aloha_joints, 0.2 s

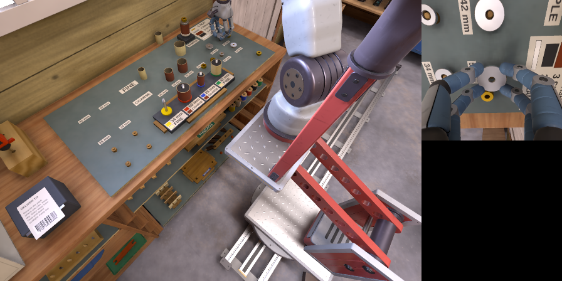R joints 28 41 99 0 39 -27, 797 -270 863, 0 0 -100, 100 -1 0, 21, tips 19 -18 146, 18 19 145, -18 20 146, -18 -19 146. Torso joints 408. Base. Camera 228 465 1444, 32 -38 -87, -75 -66 1
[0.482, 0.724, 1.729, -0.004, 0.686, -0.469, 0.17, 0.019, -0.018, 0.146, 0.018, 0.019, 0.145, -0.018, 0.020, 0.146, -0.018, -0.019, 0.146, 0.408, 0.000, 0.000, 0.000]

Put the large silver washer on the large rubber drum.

[0.473, 0.678, 1.748, -0.004, 0.713, -0.469, 0.05, 0.019, -0.010, 0.143, 0.018, 0.008, 0.142, -0.018, 0.007, 0.141, -0.018, -0.007, 0.142, 0.408, 0.000, 0.000, 0.000]
